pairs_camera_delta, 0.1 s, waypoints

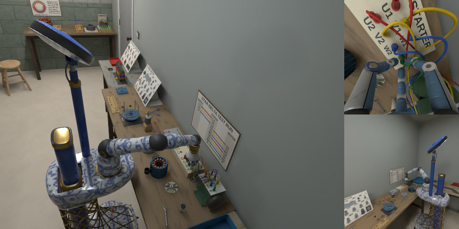R 138 355 1574, -3 77 64, 81 40 -44, 18, tips 0 -17 147, 14 8 147, -15 8 147. Base. Camera 1302, 11 -80 -59

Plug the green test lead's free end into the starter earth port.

position x=+0 y=+0 z=+0 rotation rx=+0.2 ry=-0.1 rz=-0.2 grip=-9 thumb thumb_x=+0 thumb_y=+6 thumb_z=+0 index index_x=-3 index_y=-2 index_z=+0 middle middle_x=+3 middle_y=-2 middle_z=+0 | base forward=+0 left=+0 turn_left=+0.0
